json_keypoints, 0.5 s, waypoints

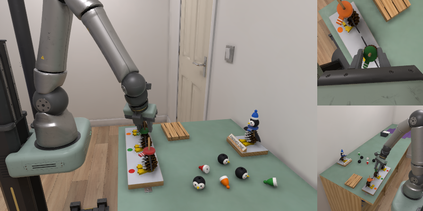R 375 -42 112, 18 40 -90, 91 -42 0, 36. Base. Camera 303 -783 485, 16 92 -35, 99 -17 0
{"arm": {"points": [352.9, -90.2, 220.1, 349.6, -30.4, 112.4, 399.9, -54.0, 112.2]}, "base": [0.0, 0.0, 0.000]}

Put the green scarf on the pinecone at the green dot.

{"arm": {"points": [352.9, -90.1, 214.2, 350.5, -30.8, 106.4, 399.1, -53.6, 106.2]}, "base": [0.0, 0.1, 0.000]}
